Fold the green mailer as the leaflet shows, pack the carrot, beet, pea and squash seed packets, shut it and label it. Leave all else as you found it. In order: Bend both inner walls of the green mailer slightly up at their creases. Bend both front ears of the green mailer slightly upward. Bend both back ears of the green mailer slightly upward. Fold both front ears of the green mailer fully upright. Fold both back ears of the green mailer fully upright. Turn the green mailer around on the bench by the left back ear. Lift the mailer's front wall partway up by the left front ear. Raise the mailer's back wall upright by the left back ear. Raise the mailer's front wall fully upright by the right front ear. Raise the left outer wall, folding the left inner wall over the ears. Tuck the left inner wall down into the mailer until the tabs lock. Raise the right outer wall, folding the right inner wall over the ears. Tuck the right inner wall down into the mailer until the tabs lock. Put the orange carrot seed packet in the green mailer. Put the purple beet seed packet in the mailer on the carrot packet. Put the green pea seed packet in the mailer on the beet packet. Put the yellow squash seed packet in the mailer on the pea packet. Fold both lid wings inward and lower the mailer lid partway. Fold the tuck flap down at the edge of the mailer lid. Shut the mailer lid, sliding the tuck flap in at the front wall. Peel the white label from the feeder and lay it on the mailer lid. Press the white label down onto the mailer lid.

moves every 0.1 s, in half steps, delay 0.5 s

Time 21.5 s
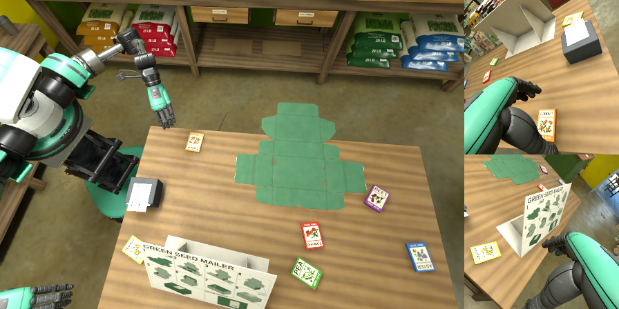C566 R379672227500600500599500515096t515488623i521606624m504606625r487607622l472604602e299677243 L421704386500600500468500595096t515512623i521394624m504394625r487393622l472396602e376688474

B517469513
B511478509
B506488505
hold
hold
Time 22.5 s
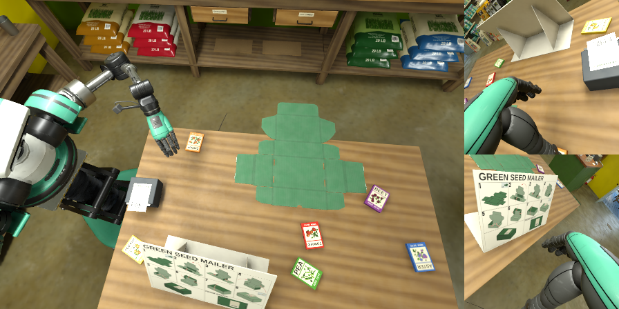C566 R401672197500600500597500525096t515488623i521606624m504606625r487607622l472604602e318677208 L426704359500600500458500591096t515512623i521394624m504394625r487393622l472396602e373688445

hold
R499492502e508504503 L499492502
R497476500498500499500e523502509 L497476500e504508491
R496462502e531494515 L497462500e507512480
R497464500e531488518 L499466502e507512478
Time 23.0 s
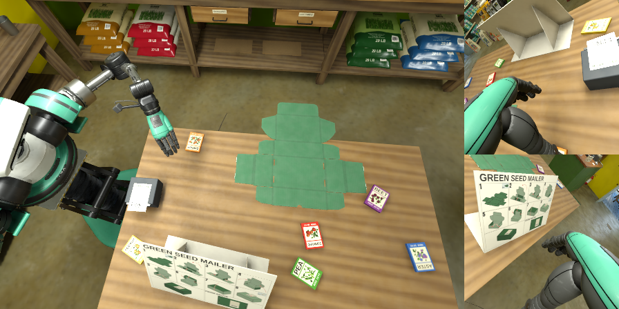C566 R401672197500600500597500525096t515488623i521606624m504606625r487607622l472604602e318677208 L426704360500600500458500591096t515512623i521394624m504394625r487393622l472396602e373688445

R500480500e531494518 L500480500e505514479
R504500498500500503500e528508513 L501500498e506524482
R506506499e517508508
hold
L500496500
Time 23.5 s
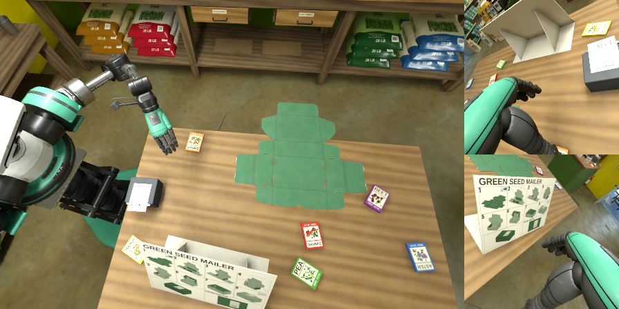C566 R400667197501600499597499525096t515488623i521606624m504606625r487607622l472604602e322677210 L426699360500600500459501591096t515512623i521394624m504394625r487393622l472396602e374689443

hold
hold
B497503499
B493508497
B488513495
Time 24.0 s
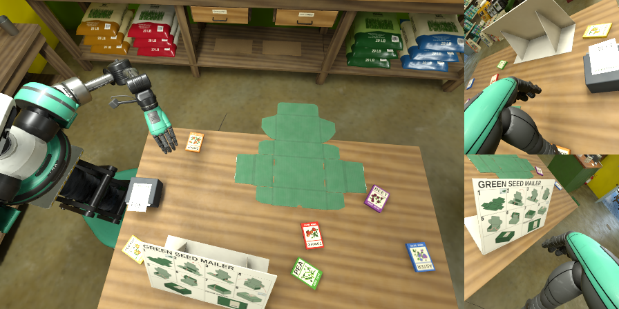C566 R401665197500600500597500525096t515488623i521606624m504606625r487607622l472604602e327677213 L426698360500600500458500591096t515512623i521394624m504394625r487393622l472396602e374692440

B484517494
B481522493
B477526491
B474530489
B471533488
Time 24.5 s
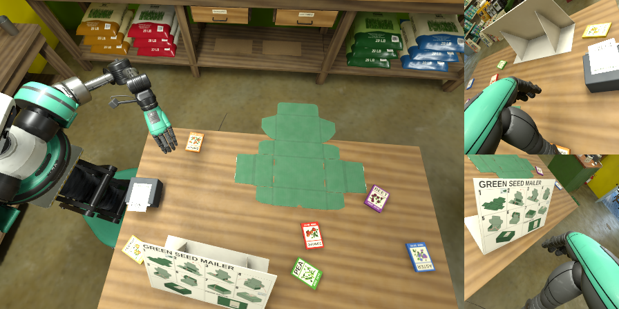C566 R400666198499600500597501525096t515488623i521606624m504606625r487607622l472604602e325677214 L426698361500600500459500591096t515512623i521394624m504394625r487393622l472396602e374692441

B468536487
B466539486
B464541485
B462543485
B460544484
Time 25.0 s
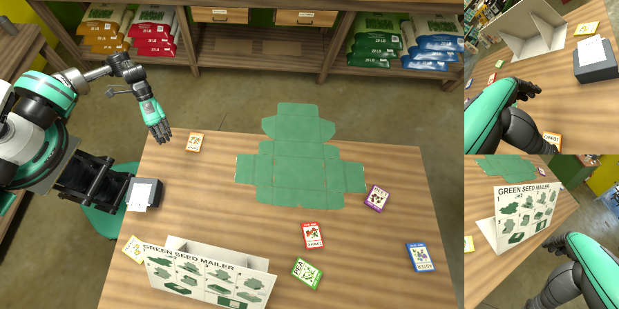C566 R388665210500600500598500522096t515488623i521606624m504606625r487607622l472604602e315677228 L419698372500600500462500592096t515512623i521394624m504394625r487393622l472396602e370692453

B460546484
B460546483
B460546484
B460545484
B461544484
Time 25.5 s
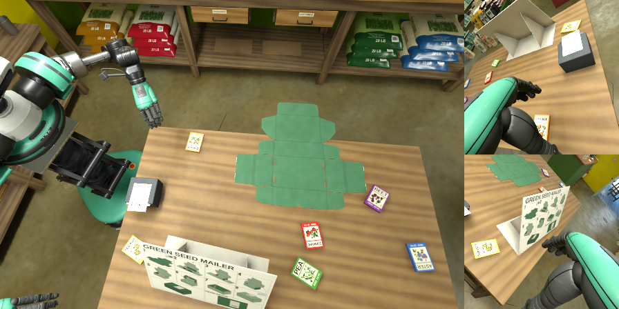C566 R369665230500600500599500517096t515488623i521606624m504606625r487607622l472604602e297677252 L409697390500600500466500594096t515512623i521394624m504394625r487393622l472396602e364692474

B463543484
B464541486
B466538487
B469535487
B472532488
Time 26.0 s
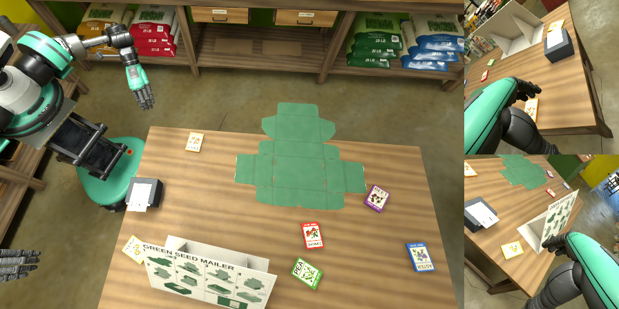C566 R349665256500600500599500511096t515488623i521606624m504606625r487607622l472604602e278677282 L398697413500600500472500596096t515512623i521394624m504394625r487393622l472396602e358692499

B475528490
B479524492
B482520493
B486516494
B490511496
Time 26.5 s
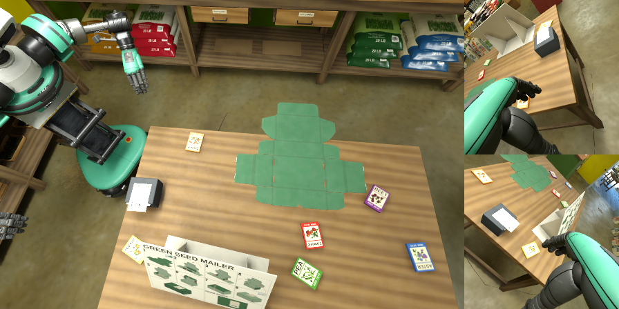C566 R332665279500600500600500506096t515488623i521606624m504606625r487607622l472604602e263677308 L390697433500600500477500597096t515512623i521394624m504394625r487393622l472396602e355692521

B494506498
hold
hold
hold
hold
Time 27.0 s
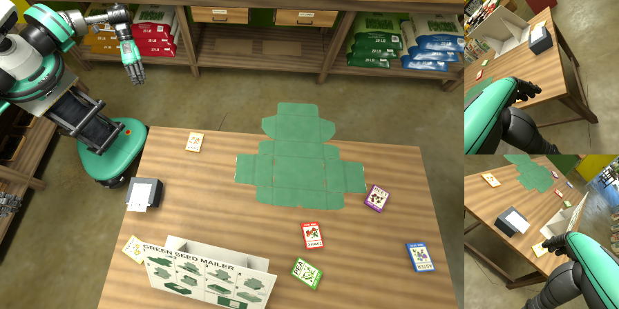C566 R324665292500600500600500503096t515488623i521606624m504606625r487607622l472604602e255677324 L386697445500600500480500598096t515512623i521394624m504394625r487393622l472396602e353692534

hold
hold
hold
hold
hold
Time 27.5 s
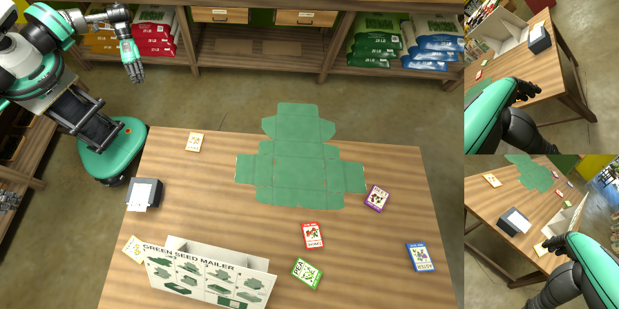C566 R322665293500600500600500502096t515488623i521606624m504606625r487607622l472604602e254677326 L385697446500600500481500598096t515512623i521394624m504394625r487393622l472396602e353692535

B501502499
B502506497
B504510495
B505513493
B507516491
B508520490
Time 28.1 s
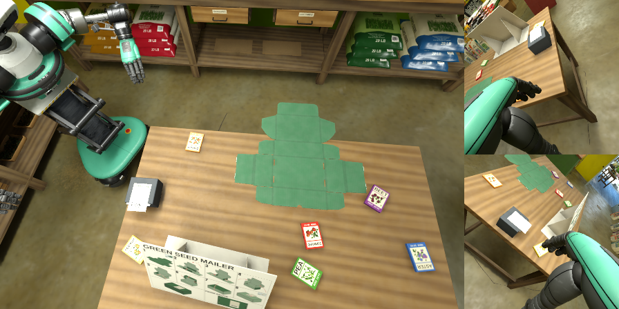C566 R322665294500600500600500502096t515488623i521606624m504606625r487607622l472604602e254677326 L385697446500600500481500598096t515512623i521394624m504394625r487393622l472396602e353692535

B509523488
B510526486
B512529484
B514533483
B515536481
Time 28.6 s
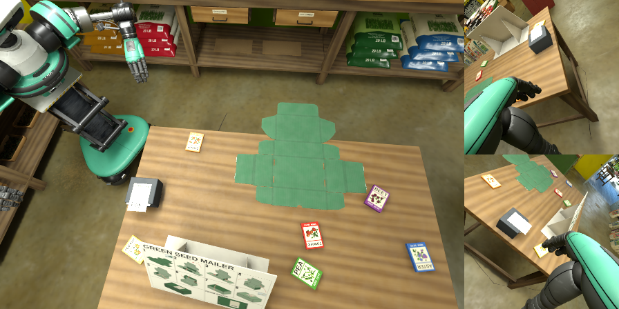C566 R324665296500600500600500500096t515488623i521606624m504606625r487607622l472604602e256677329 L390697447500600500483500599096t515512623i521394624m504394625r487393622l472396602e359692537

B516539480
B517541478
B518544477
B519547475
B521550474
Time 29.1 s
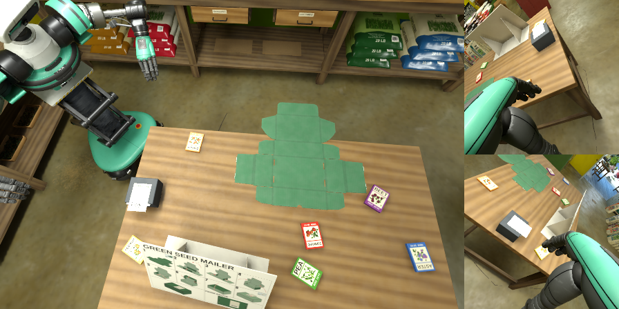C566 R328665303500600500600500494096t515488623i521606624m504606625r487607622l472604602e262677339 L402697450501600500488500599096t515512623i521394624m504394625r487393622l472396602e375692541

B522552472
B523554471
B524556470
B525559469
B525561468
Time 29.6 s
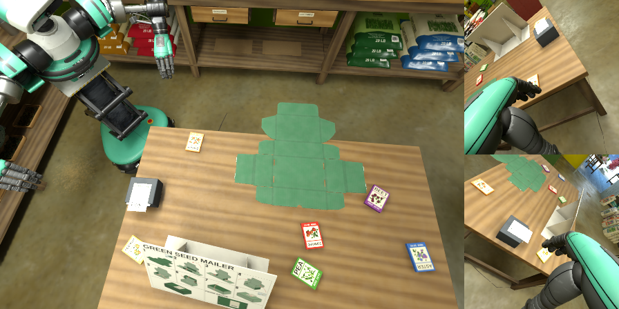C566 R334665312500600500599500486096t515488623i521606624m504606625r487607622l472604602e271677354 L421697452500600500497500600096t515512623i521394624m504394625r487393622l472396602e401692546

B526562467
B527564466
B528566465
B529567464
B529568464
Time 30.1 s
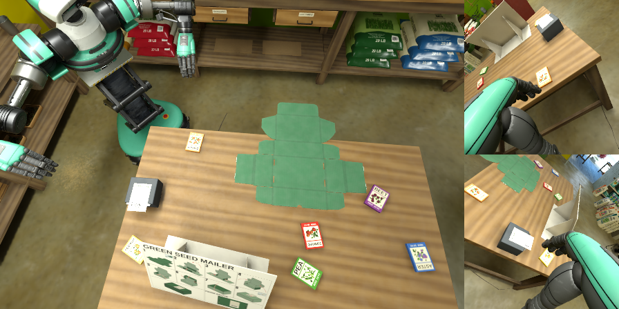C566 R345665325500600500596500474096t515488623i521606624m504606625r487607622l472604602e289677375 L448697453500600500509500600096t515512623i521394624m504394625r487393622l472396602e443692548

B530569463
B530570463
B531571462
B530571462
B531572462
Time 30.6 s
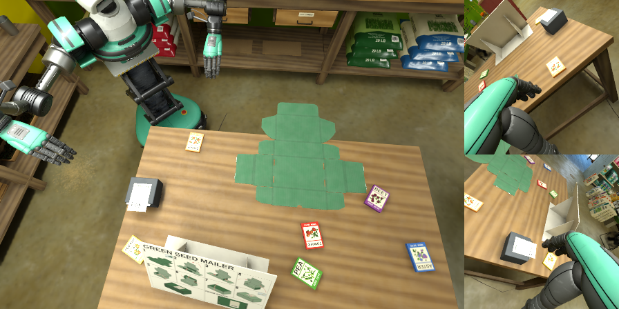C566 R357665335500600500593500463096t515488623i521606624m504606625r487607622l472604602e305677390 L474697451500600500521500598096t515512623i521394624m504394625r487393622l472396602e476692546

B531572462
B531572461
B531572461
B531572462
B531571462
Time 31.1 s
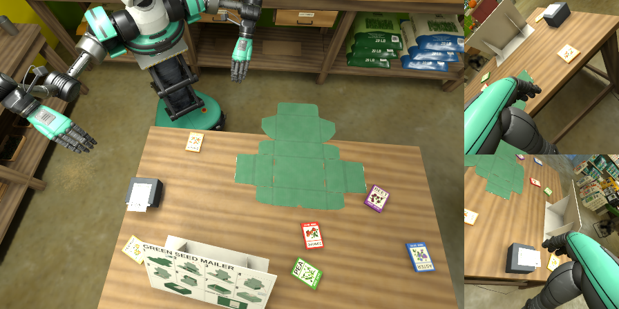C566 R372665346500600500587500450096t515488623i521606624m504606625r487607622l472604602e328677407 L505697444500600500534500594096t515512623i521394624m504394625r487393622l472396602e519692538

B530571462
B530570463
B530569464
B529568464
B528567464
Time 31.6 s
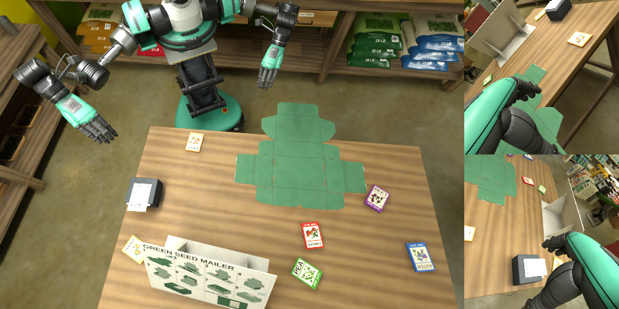C566 R389665355500600500579500438096t515488623i521606624m504606625r487607622l472604602e354677421 L534697433500600500547500588096t515512623i521394624m504394625r487393622l472396602e562692524

B528566465
B528564466
B527563467
B526561468
B525559468
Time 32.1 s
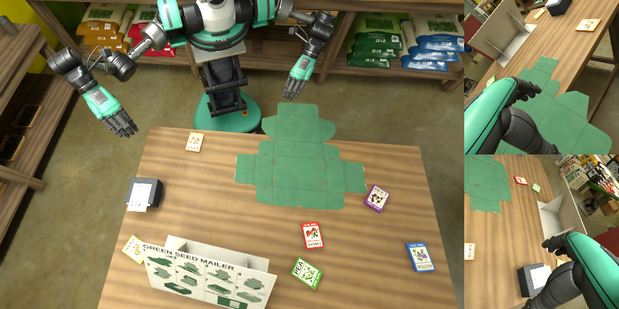C566 R407665360500600500570500428096t515488623i521606624m504606625r487607622l472604602e381677432 L561697418500600500559500581096t515512623i521394624m504394625r487393622l472396602e601692505

B524556469
B522554471
B521552473
B521550474
B520547475
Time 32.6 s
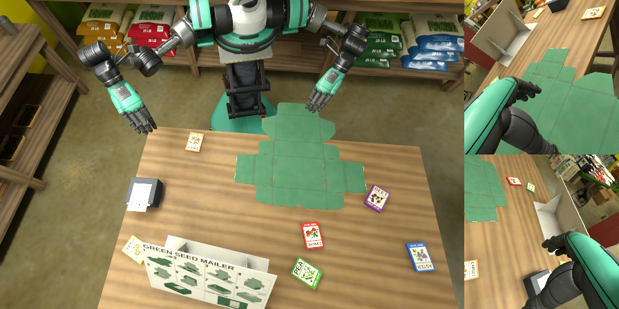C566 R424665364500600500560500420096t515488623i521606624m504606625r487607622l472604602e407677437 L584697402500600500568500573096t515512623i521394624m504394625r487393622l472396602e634692483

B518545476
B517542478
B516539480
B515535481
B513533482
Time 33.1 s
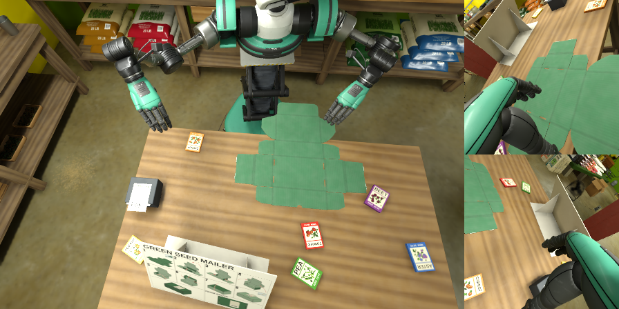C566 R437665365500600500552500414096t515488623i521606624m504606625r487607622l472604602e429677440 L601697387500600499575500566096t515512623i521394624m504394625r487393622l472396602e660692461

B512530484
B511526486
B510523488
B508520490
B506517492
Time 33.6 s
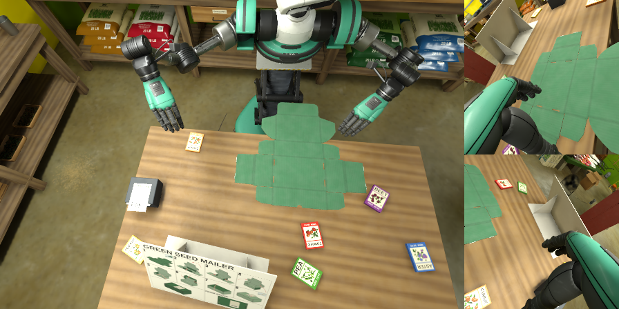C566 R448665365499600500545500411096t515488623i521606624m504606625r487607622l472604602e446677440 L612697374500600500580500560096t515512623i521394624m504394625r487393622l472396602e677692443

B505513493
B504509495
B502506497
hold
hold
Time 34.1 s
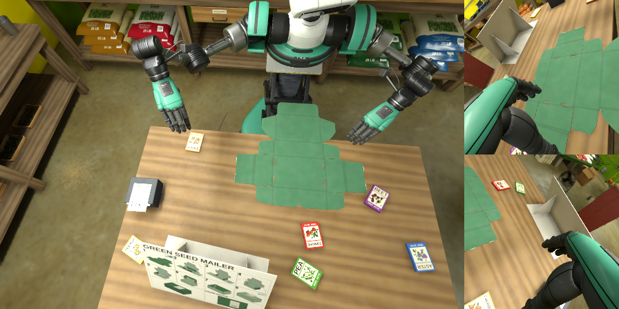C566 R454665364500600500541500409096t515488623i521606624m504606625r487607622l472604602e456677440 L619698365500600500583500556096t515512623i521394624m504394625r487393622l472396602e688692430

hold
hold
hold
hold
hold
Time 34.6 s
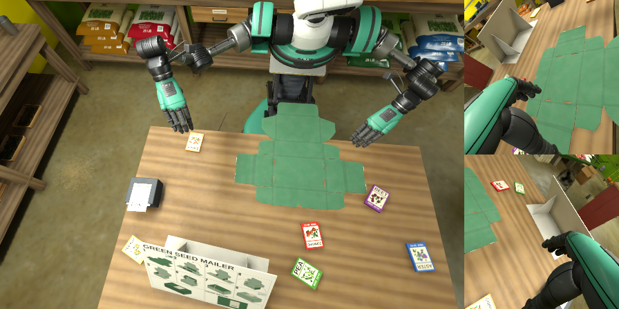C566 R456665364500600500539500408096t515488623i521606624m504606625r487607622l472604602e460677440 L621697363500600500584500555096t515512623i521394624m504394625r487393622l472396602e691692426

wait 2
Li498500500m500512501r500507501l500501501
Li496500500m500543488r500533498l502518507
Li495500500m501559464r502562474l505549500
Lm502545454r502556453l507563474
Li498500500m502521464r503533451l505545454
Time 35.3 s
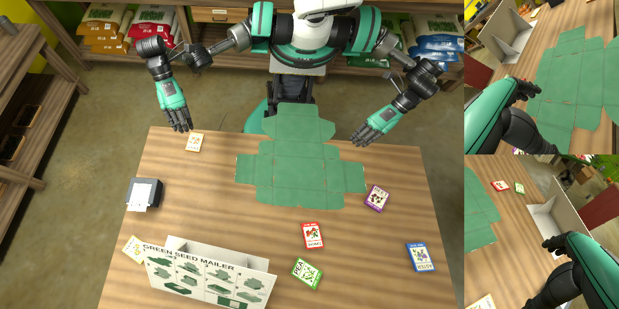C566 R456665364500600500539500408096t515488623i521606624m504606625r487607622l472604602e460677440 L620697363500600500584500555096t515512623i521394624m504394625r487393622l472396602e691692427

Lm501505484r502508471l503517458
Lm501502493l500501479
Lm500501495l501500496
Rm500499500 Lr500499496l501500498
Ri498500500m500488501r500494501l500499501
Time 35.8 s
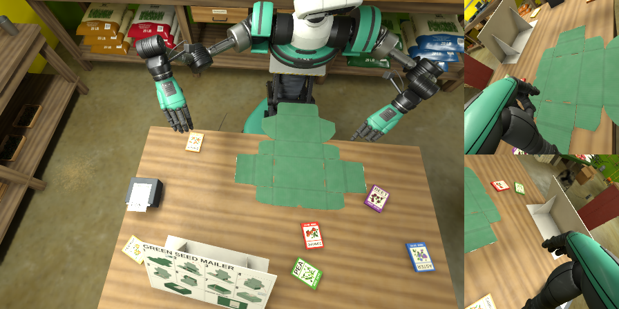C566 R456665364500600500539500408096t515488623i521606624m504606625r487607622l472604602e460677440 L620697363500600500584500555072t515512623i516396624m505454587r490458588l477455593e691692427

Ri496500500m500457488r500467498l502482507
Ri495500500m501442464r502438474l505451500 Ll500500499
Rm502455454r502444453l507437474
Ri498500500m502479464r503467451l505455454
Rm501495484r502492471l503483458
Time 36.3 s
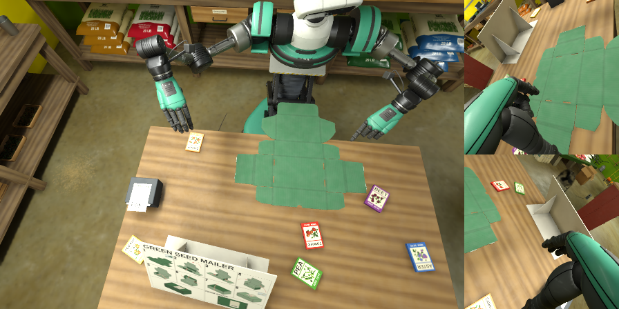C566 R456665364500600500539500408096t515488623i521606624m504606625r487607622l472604602e460677440 L620697363500600500584500555072t515512623i516394624m506457574r490460568l479461561e691692427

Rm501498493l500499479
Rm500499495l501500496
R507512498500498500500t500505501i500495501r500501496l501500498 L504506495t500495501i500504501
R523540489498494499500t500510501i500489501e489522522 L509520484499500502500t500490501i499510501
R538566483497492498500t500512501i500489501e485536531 L515534476498498503500t500489501i500511501
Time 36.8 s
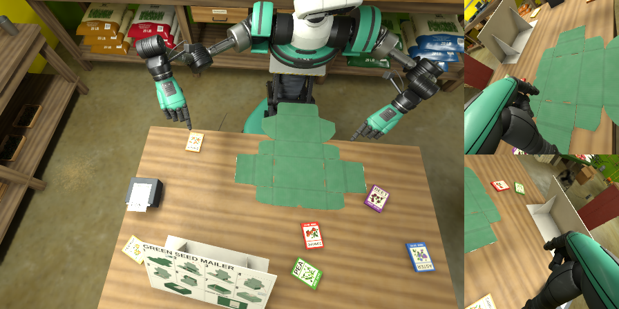C566 R456665364500600500539500408072t515488623i516604624m506545580r490540575l478538573e460677440 L620697363500600500584500555072t515512623i516394624m506457574r490460566l479461560e691692427

R547580480497490498500t500511500i499487496l500500499 L520542470498498503500t500489500i500513497
R551584478495488496500t500511494i499487487 L521544465498498503500t500489495i500513489
R551586478495488496500t500512487i501486483 L523550462498498503500t500488487i501514483
R551588478495488496500t500512483i501491486 L524552461496496505500t501488483i501510486
R554590478495486496500t500505491i501497494 L524552461496496505500t500494489i500503492
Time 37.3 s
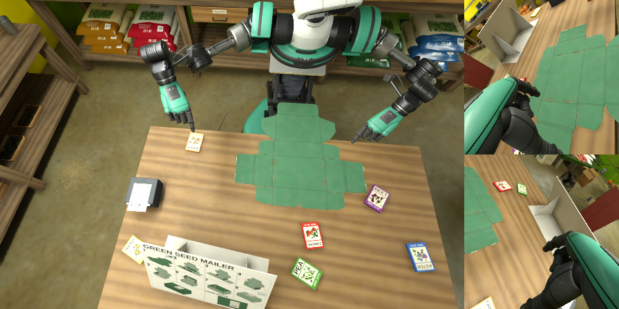C566 R459670363500600500542500409060t515495624i516597625m506543574r490540567l479539560e459679441 L622700361499600499584501555061t515505624i515402625m506457574r490460566l479461560e691693427

R552590477495486496500t500505493i500499498e514550505 L524552461496498505500t500495493i500502498
R551590478495488496500t500504498i500497499r500500499l500500499e516550505 L524552461496498505500t499495498i500503498r500500499l500500499
R551590478495488496500t500500499i500499500l500501500 L523552459t500499498i500501500l500499500
R551590478495488496500t500502499i500497500 L523552462496498502500t500497499i500503499
R552590477495488496500t501500499i500501501 L523550462495496504500t501501499i500499501
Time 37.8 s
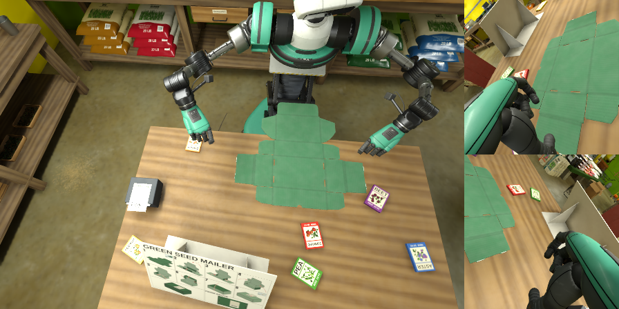C566 R472693357503600496551495414032t516514611i516577608m506543574r490540566l479539560e458691447 L627713351495600497582506557032t516487611i516422609m506457574r490460566l479461560e692696430

R551588478495488496500 L522548464496496505500
R548582479497488498500l500499500 L519544467498498503500t500501500l500501500
R544576481497490498500i500501500 L517540470496498502500
R534558485496492499500 L513528480
R516530495 L507514490r500500501
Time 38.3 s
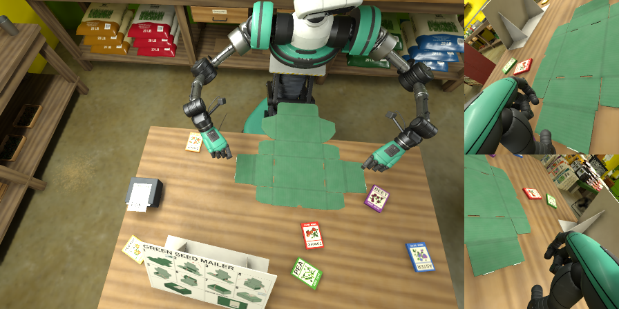C566 R488720350507599492562489422027t516517607i516575607m506543574r490540566l479540560e463706448 L634728340491599494580511558026t516482607i516425607m506457574r490460566l479460560e689702430

hold
Rt499500500r500500501
hold
hold
R501524498 L501524498
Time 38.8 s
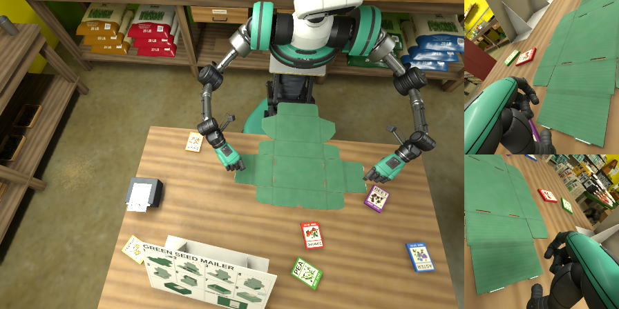C566 R497737346509599490567486427028t517517607i516577608m506543574r490540566l479539560e468713447 L638737333489599492579514559028t516483607i516424608m506457574r490460566l479461560e686706428

R504548498 L500550497
R504560498 L500562497
R502556497 L501556498
R501544498 L500542500
R502530501 L500530500
R499514502 L500514500
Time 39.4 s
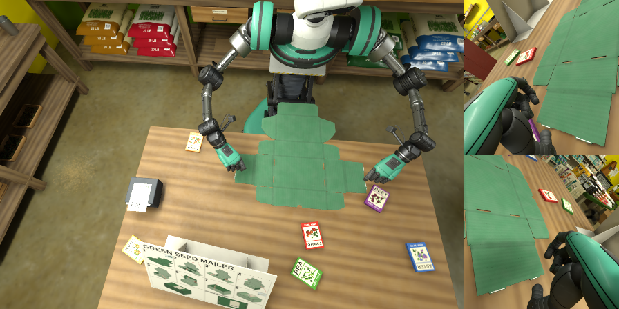C566 R497738346509599489567486427028t516517607i516577608m506543574r490540566l479539560e469714447 L638738333489599491579514559028t516483607i516424608m506457574r490460566l479461560e686706428

R500504500
hold
hold
hold
hold
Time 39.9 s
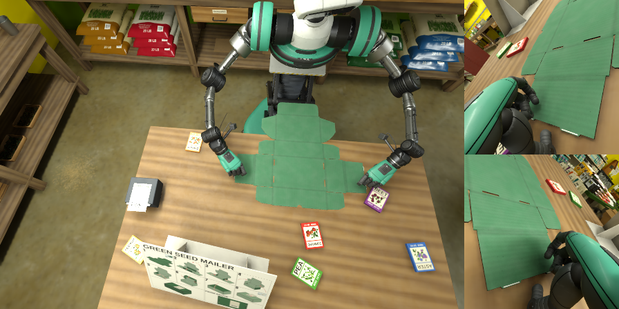C566 R498751345509599490567486427028t516517607i516577608m506543574r490540566l479539560e471718448 L638751332489599492579514559028t516483606i516424608m506457574r490460566l479461560e684711429

hold
hold
R501502498
R501504498 L500504500
Lt501501501
R500502500
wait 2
R506504499 L494504501t500501500
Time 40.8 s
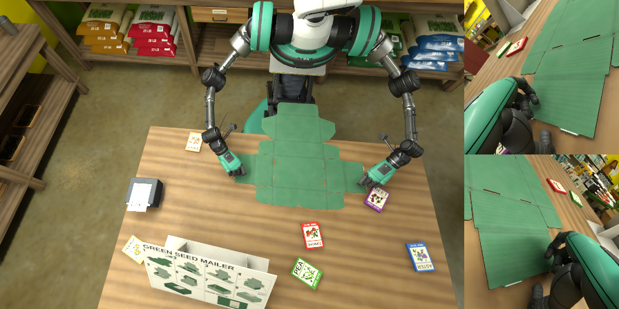C566 R498752345509599490567486427028t516517607i516577608m506543574r490540566l479539560e471718448 L638751332490599492579513559027t516483606i516424608m506457574r490460566l479461560e684711429

R511504498 L489506502
R514504498t501500500 L486506502
R511504498 L487506500
R510504497t502499500 L489504502
R508502499 L489504502
Lt502500500
hold
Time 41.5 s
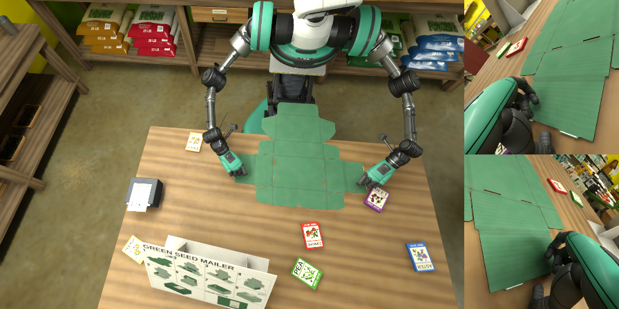C566 R499752345509599490567486427028t515517606i516577608m506543574r490540566l479539560e471718448 L637751332490599491579513559028t515483607i516424608m506457574r490460566l479461560e684711429

R503504500
hold
Lt503500500
R506504499 L494504501
L492504501
R506504499
R506504499 Lt503499500
Rt502501500
hold
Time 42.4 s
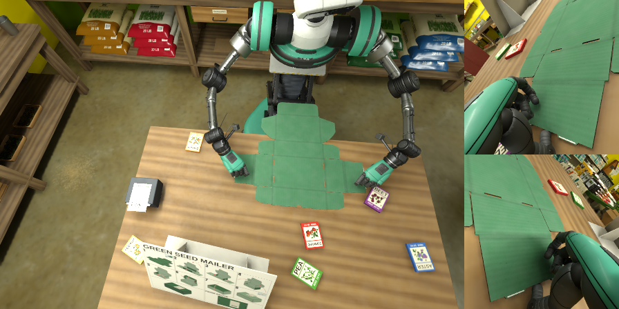C566 R501752345509599490567486427028t516517607i516577608m506543574r490540566l479539560e472719448 L635751332490599491579513559028t515484607i516424608m506457574r490460566l479461560e683711428

R506502499t503501500 Lt504499499
R507498498 L492500501
R508492499t503501499 L490494503t504498499
R508486499 L489486502500500503500t504498499
R510480500 L489478502
R513476500t505502499 L489474502
R516472499t505503498 L486472502
R518470499t506503498 L482470501t505497498
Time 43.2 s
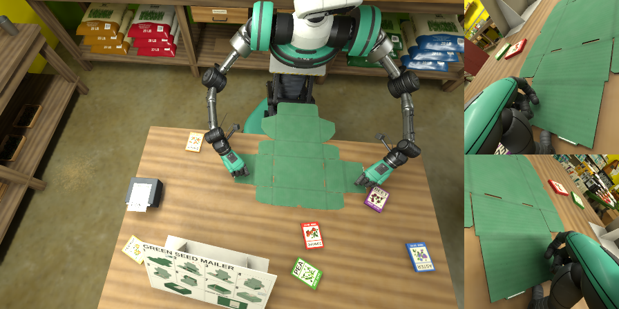C566 R501752345508599490567487427029t515516607i516577608m506543574r490540566l479539560e472719448 L635751332490599492580513559028t515484607i516424608m506457574r490460566l479461560e683711428

R521470498 L479470502
R527472497t506503498 L475470504e503488492
R531474495t506502498 L470472503
R535476496 L465474504
R538480496 L463478503
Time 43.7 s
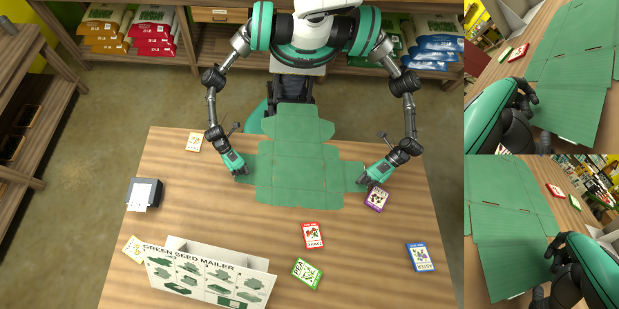C566 R502746345508599490568487428029t514516607i516577608m506543574r490540566l479539560e471717447 L634745332489599492580514559029t515484607i516424608m506457574r490460566l479461560e684709428

R538486496t505500499 L463484503
R538490496 L463490503t504500499
R535494496t504498500 L465494504t503501500
R530498497 L470496503t502502500
R524502498t502496501 L476500502t501503501
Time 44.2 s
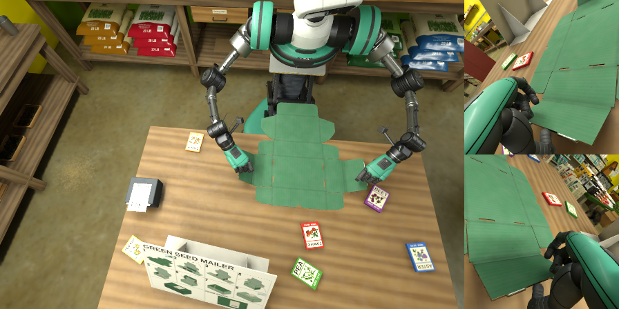C566 R506738345508599489568486428027t516519606i516577608m506543574r490540566l479539560e471715445 L630737333489599491580514559026t516482606i516424608m506457574r490460566l479461560e684707426

R513502500t501496501 L486502502t500503501
R483504502t501496501 L516504499t500503501
R452506504t501496501 L548506496t500503501
R430504503500502497500t500497500 L572504491t500503500
R426498495t497500500 L573498482500498500500t498500500
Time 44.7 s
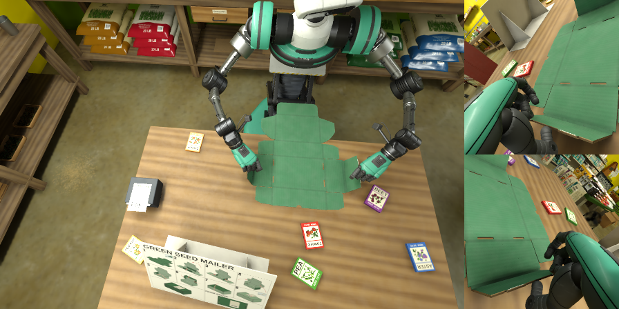C566 R514733344509599490567486427025t519520605i516577608m506543574r490540566l479539560e473715442 L622733334489599492579514559025t519480605i516424608m506457574r490460566l479461560e682707423

R456494462500508500500 L535494453500492500500
R493492422500514500500 L490492423500488500500
R519492400500516500500t499501500 L460494406501486498500
R531494398499516502500 L450494406500484497500
R546502412499512502500 L436502422498488499500
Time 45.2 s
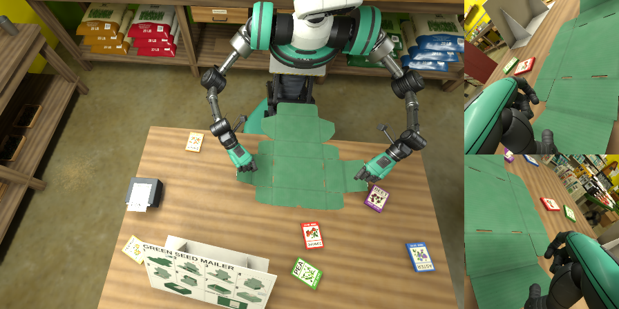C566 R507734344509599490567486427029t519516607i516577608m506543574r490540566l479539560e471714443 L629733333489599492579514559029t518484607i516424608m506457574r490460566l479461560e684706425

R560514425499508502500 L425512440497492500500
R563520445 L425520460
R557520460 L437520474497498498500
R534512478 L462512487
R513504492
